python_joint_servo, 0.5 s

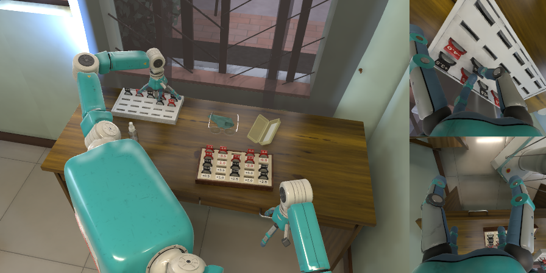R joints 75 71 -42 119 103 -108 -23, 397 -277 181, 0 0 -100, 0 100 0, 126, tips 0 -73 123, 72 0 123, 0 72 123, -72 0 123. L joints 63 102 -69 93 -76 77 -127, 405 575 70, -1 0 -100, -69 -73 0, 6, tips 0 9 123, 96 0 109, 0 -10 123, -96 0 108. Torso joints 302. Base. Camera -80 -592 1197, 35 56 -75, 85 -53 0
right.servo_j([1.307, 1.238, -0.725, 2.081, 1.794, -1.881, -0.403])
right.gripper.move(0.126)
right.move_thumb(0.000, -0.073, 0.123)
right.move_index(0.072, 0.000, 0.123)
right.move_middle(0.000, 0.072, 0.123)
right.move_ring(-0.072, 0.000, 0.123)
left.servo_j([1.093, 1.772, -1.198, 1.626, -1.333, 1.340, -2.214])
left.gripper.move(0.006)
left.move_thumb(0.000, 0.009, 0.123)
left.move_index(0.096, 0.000, 0.109)
left.move_middle(0.000, -0.010, 0.123)
left.move_ring(-0.096, 0.000, 0.108)
torso.move(0.302)
base.move(0.000, 0.000, 0.000)

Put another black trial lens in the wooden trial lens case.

left.servo_j([1.085, 1.769, -1.202, 1.628, -1.337, 1.327, -2.212])
left.gripper.move(0.000)
left.move_thumb(0.000, 0.002, 0.121)
left.move_index(0.093, 0.000, 0.112)
left.move_middle(0.000, 0.001, 0.118)
left.move_ring(-0.094, 0.000, 0.110)
